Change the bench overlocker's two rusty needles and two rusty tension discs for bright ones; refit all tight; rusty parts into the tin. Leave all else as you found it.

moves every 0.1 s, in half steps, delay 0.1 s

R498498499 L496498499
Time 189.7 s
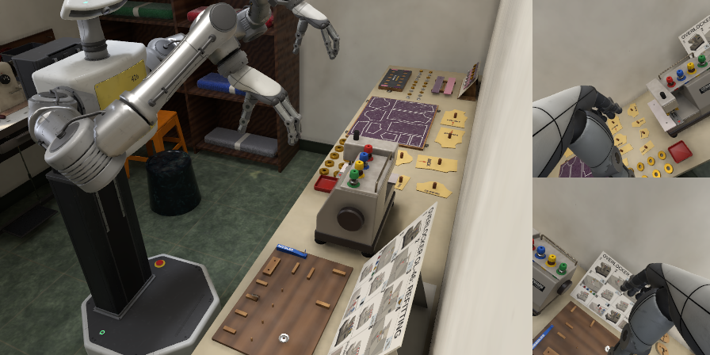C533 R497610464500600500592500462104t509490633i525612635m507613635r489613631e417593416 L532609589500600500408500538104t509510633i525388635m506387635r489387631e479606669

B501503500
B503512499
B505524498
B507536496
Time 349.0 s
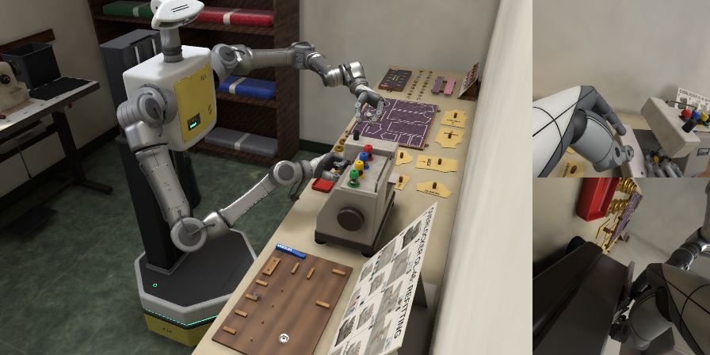C533 R562692542593512466535494593013t515531634i516571635m507549572r489544566e432715504 L575665581463550422410500543008t516467634i517432635m507453580r489457571e530651710

Rm500501504
Rm500500502
Rm499500502r500500501
Rr500500501
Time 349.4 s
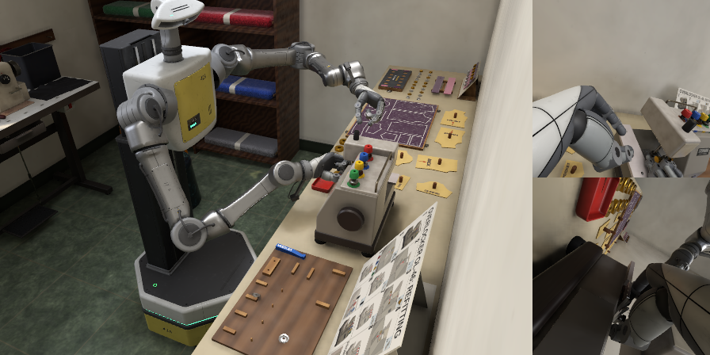C533 R562692542593512466535494593012t515531634i517570636m507548577r489543571e432715504 L575665581463550422410500543008t516467634i517432635m507453580r489457571e530651710

R488498503m500500502
R472498512e486514510
R459496517e477518515
R455496518m500499501
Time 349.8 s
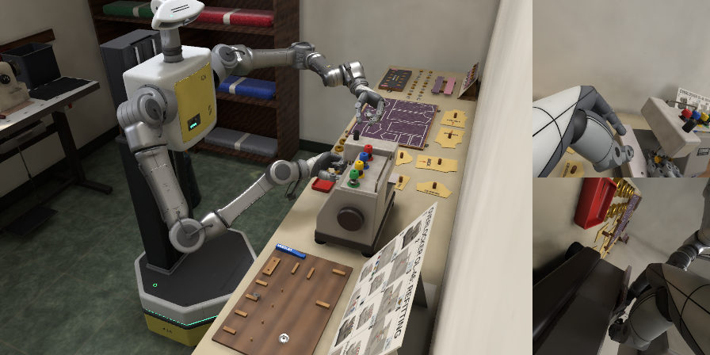C533 R557692544593512466535494593011t515531634i517570636m507548579r489543571e428717505 L575665581463550422410500543008t516467634i517432635m507453580r489457571e530651710

R456498520
R458498520
R466496513
R483498505
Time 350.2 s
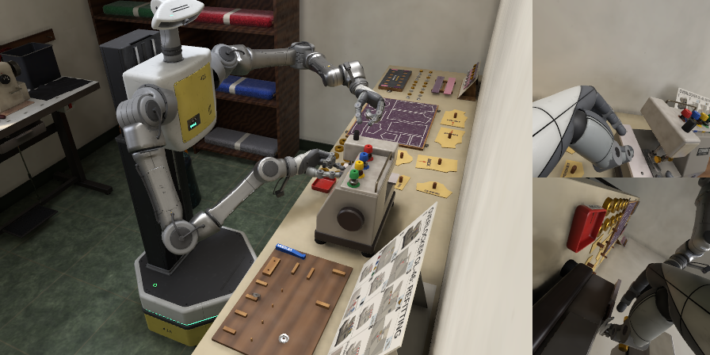C533 R548692548593512466535494593011t515531634i517570636m507547580r489543571e423720507 L575665581463550422410500543008t516467634i517432635m507453580r489457571e530651710

hold
hold
hold
R473492501
R446488500
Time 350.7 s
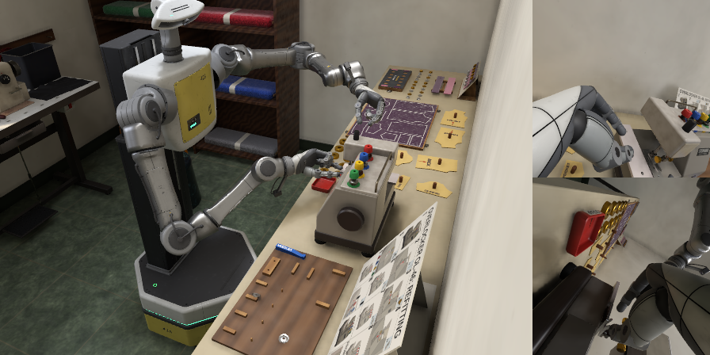C533 R548692548593512465535494593011t515531634i517570636m507547580r489543571e421720507 L575665581463550422410500543008t516467634i517432635m507453580r489457571e530651710

R425484500
R418482497
R425482498
R439486498499502502500
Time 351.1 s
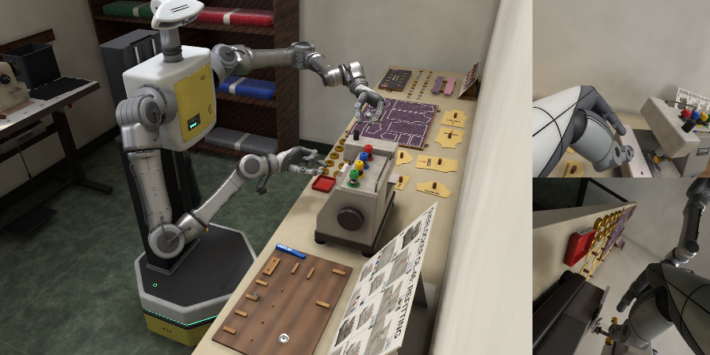C533 R532689548593512466535494593011t515531634i517570636m507547580r489543571e409721504 L575665581463550422410500543008t516467634i517432635m507453580r489457571e530651710

R466492499
R487496499500500500500
hold
hold
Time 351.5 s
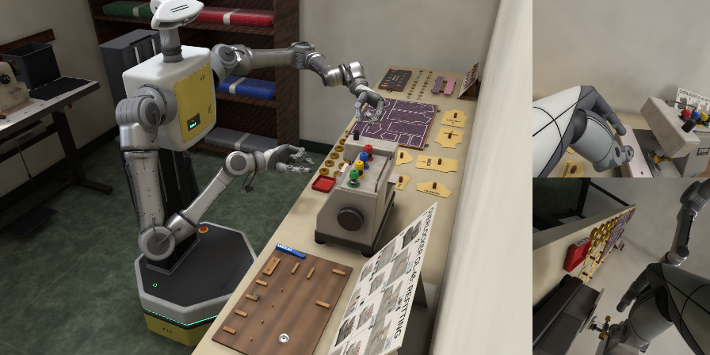C533 R526687548593513465536495593011t515531634i517570636m507547580r489543571e406721503 L575665581463550422410500543008t516467634i517432635m507453580r489457571e530651710

hold
R498490501e501494504 L496490499e501492498
R500476500e501480504 L498476499e501478498
R498462499e501464502 L498460499e501464498
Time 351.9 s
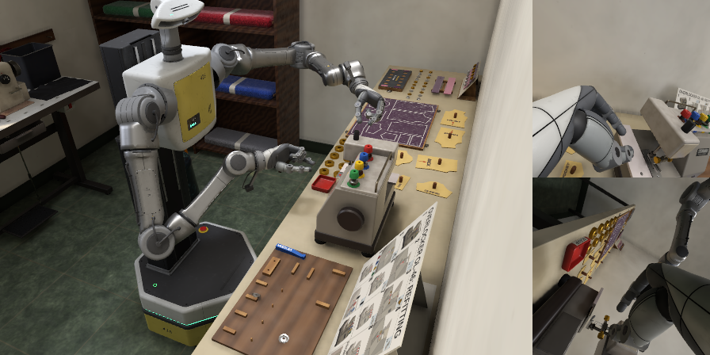C533 R526685548593512465536495593011t515531634i517570636m507547580r489543571e407719504 L575663580463550422410500543008t516467634i517432635m507453580r489457571e530648710

R498452499e505456496 L496450499e501456498
R498446499e511454493 L496444501e501454498
R498450501e507456496 L498450501e501458498
R498456501e502458499 L498456499e503458497
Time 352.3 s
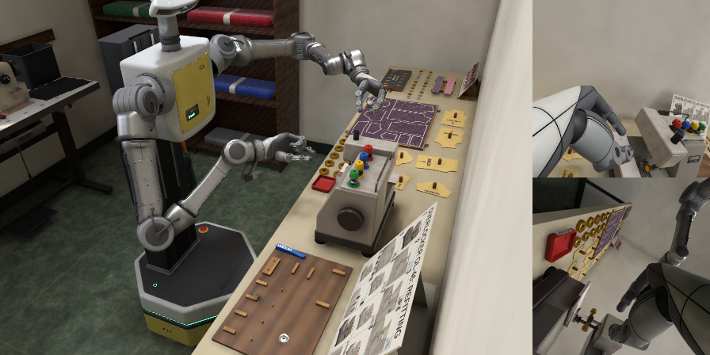C533 R526674548593512465536495593011t515531634i517570636m507547580r489543571e408710503 L575652581463550422410500543008t516467634i517432635m507453580r489457571e530639710

R498460499e498458501 L498460499e501460498
R498456499e500458500 L496456499e501460498
R496456499e502458499 L496454499e501460498
R496458499e500458500 L498458499e501462498
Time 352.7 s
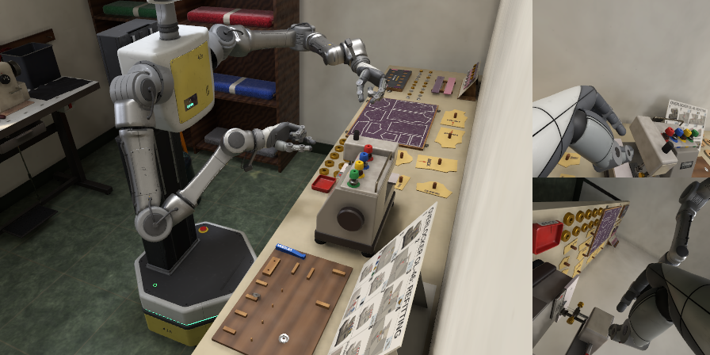C533 R526665548593512465536495593011t515531634i517570636m507547580r489543571e408700503 L575643581463550422410500543008t516467634i517432635m507453580r489457571e530629710

R498466499e494460502 L498466499e501464496
R498478501e493468504 L498478499e501474498
R498492501
hold
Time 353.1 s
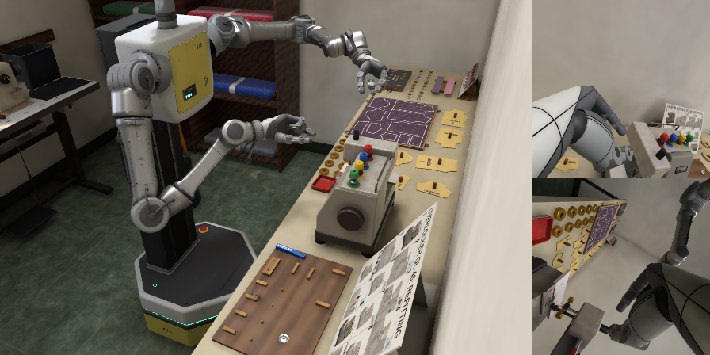C533 R526660548593512465536495593011t515531634i517570636m507547580r489543571e406694504 L575638581463550422410500543008t516467634i517432635m507453580r489457571e530624710

hold
hold
hold
R498496499
R499488496496500495500 L496496499
